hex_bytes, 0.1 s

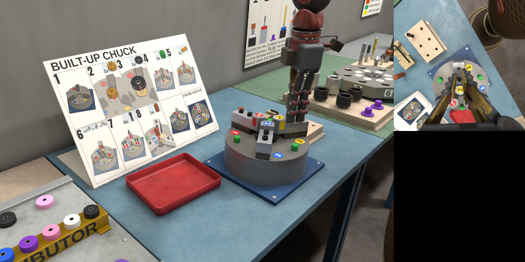R 244 356 771, 0 100 0, 22 0 -97, 14. Camera 507, 0 47 88, 100 -1 0

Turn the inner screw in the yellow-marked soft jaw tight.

7FE7E98087FF7FC529CB2
